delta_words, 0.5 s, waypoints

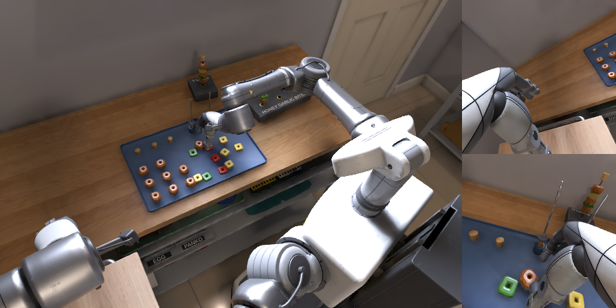R -42 920 739, -32 94 -11, -33 0 94, 22, tips 15 24 122, 17 77 124, 7 47 80, -11 43 71. L -239 643 223, 0 100 0, 69 0 -72, 104, tips 9 10 133, 25 -112 135, 6 -113 135, -11 -113 131. Camera 967, 5 80 59, 100 -6 0

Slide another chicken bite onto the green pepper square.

R left 10 down 32 near 6 ccw 2 close 1t500500500m500500500r500500500 L right 0 tipaway 0
